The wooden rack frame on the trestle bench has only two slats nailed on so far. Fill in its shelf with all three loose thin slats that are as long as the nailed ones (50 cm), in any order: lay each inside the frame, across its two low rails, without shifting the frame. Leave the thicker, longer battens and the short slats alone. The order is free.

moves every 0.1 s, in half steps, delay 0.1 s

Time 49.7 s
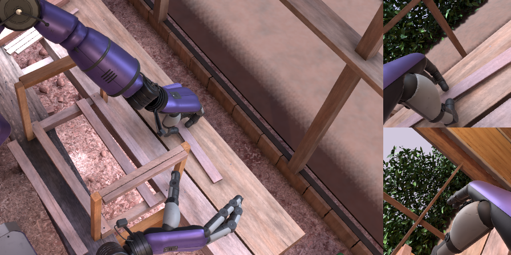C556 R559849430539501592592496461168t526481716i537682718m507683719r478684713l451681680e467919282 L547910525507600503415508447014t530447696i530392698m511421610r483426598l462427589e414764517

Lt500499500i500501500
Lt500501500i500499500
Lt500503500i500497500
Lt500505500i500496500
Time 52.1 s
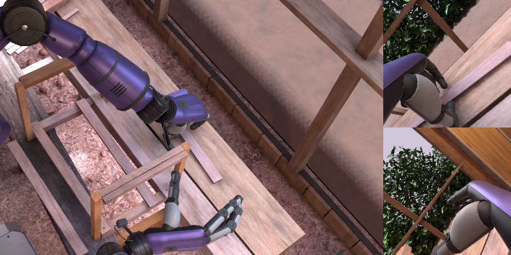C556 R559849430539501592592496461168t526481716i537682718m507683719r478684713l451681680e467919282 L550910521499599515415507447026t528455696i529381698m511424629r482430615l462432604e420767506

L498504497t501495500i500505500
hold
hold
Lt501495500i501506499
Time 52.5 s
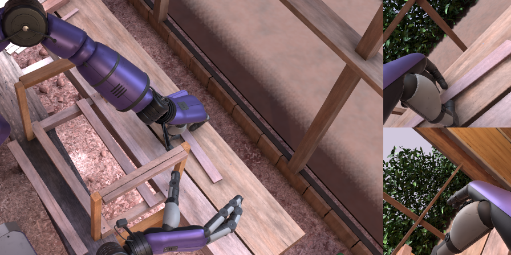C556 R559849430539501592592496461168t526481716i537682718m507683719r478684713l451681680e467919282 L550911521499599515415507447021t529452696i529384698m511424629r482430615l462432604e421768506

L497500499t501494500
Lt500495500i500506500
Lt500501500i500502499
Lt500496498i501506497m500500497r500500497l501499498
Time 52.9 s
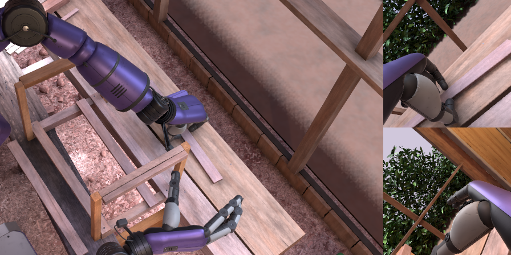C556 R559849430539501592592496461168t526481716i537682718m507683719r478684713l451681680e467919282 L550911521499599515415507447015t529447696i529388699m511424629r482430615l462432604e421768506

Lt501491497i502511495m500501494r500500495l501499495
Lt501488496i502513494r500500495l502499495
Li502512495m500500494r500500495l501499496
Lt501487496i502513495m500500494r500499495l501499496
